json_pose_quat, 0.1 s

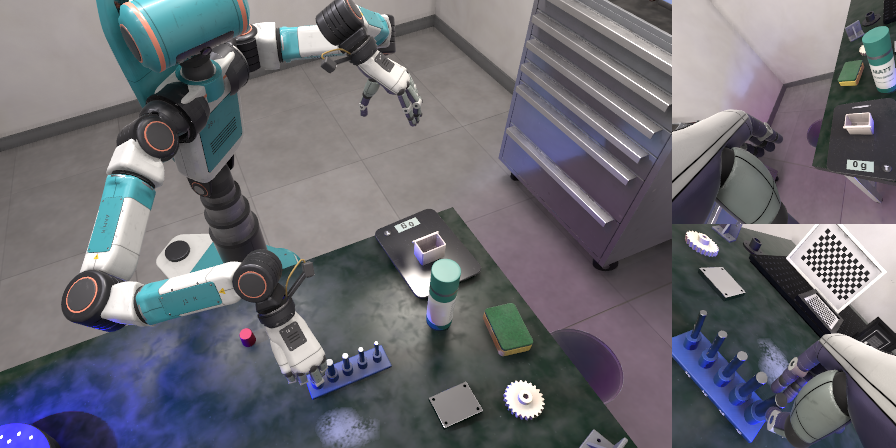R 547 -439 829, 0 0 -100, 84 -54 0, 14, tips 15 34 122, 23 63 123, 6 62 123, -9 31 78, -18 32 70. L 517 64 1031, 0 0 -100, -100 0 0, 93, tips 15 10 122, 21 -103 119, 4 -105 123, -13 -106 119, -28 -102 98. Camera 804 -721 1660, -33 56 -76, 91 40 -9
{"right": {"position": [0.547, -0.439, 0.829], "rotation": [0.001, 0.878, 0.478, -0.001], "gripper": 0.014, "thumb": [0.015, 0.034, 0.122], "index": [0.023, 0.063, 0.123], "middle": [0.006, 0.062, 0.123], "ring": [-0.009, 0.031, 0.078], "little": [-0.018, 0.032, 0.070]}, "left": {"position": [0.517, 0.064, 1.031], "rotation": [0.000, 0.708, -0.707, -0.001], "gripper": 0.093, "thumb": [0.015, 0.010, 0.122], "index": [0.021, -0.103, 0.119], "middle": [0.004, -0.105, 0.123], "ring": [-0.013, -0.106, 0.119], "little": [-0.028, -0.102, 0.098]}}

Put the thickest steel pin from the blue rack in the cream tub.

{"right": {"position": [0.547, -0.439, 0.822], "rotation": [0.002, 0.878, 0.479, -0.001], "gripper": 0.009, "thumb": [0.015, 0.037, 0.122], "index": [0.023, 0.060, 0.123], "middle": [0.006, 0.058, 0.123], "little": [-0.017, 0.032, 0.071]}}
